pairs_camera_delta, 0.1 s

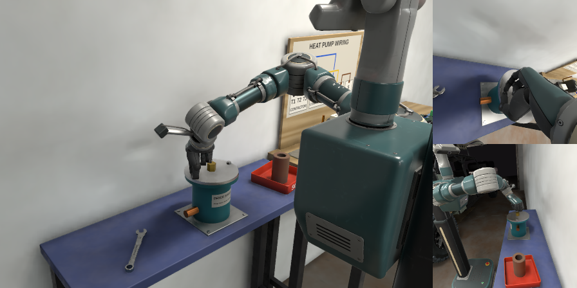R -63 91 1045, -3 93 37, -16 -37 92, 2, tips 17 34 106, 19 58 108, 7 45 63, -10 42 56, -22 42 51. Camera 1407, 2 -93 -38

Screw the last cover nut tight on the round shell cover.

position x=+0 y=+1 z=+0 rotation rx=+0.0 ry=+0.6 rz=-0.3 grip=-1 thumb thumb_x=+2 thumb_y=+8 thumb_z=-4 index index_x=+2 index_y=-9 index_z=-5 middle middle_x=+0 middle_y=+0 middle_z=+0 ring ring_x=+0 ring_y=+0 ring_z=+0 little little_x=+0 little_y=+0 little_z=+0
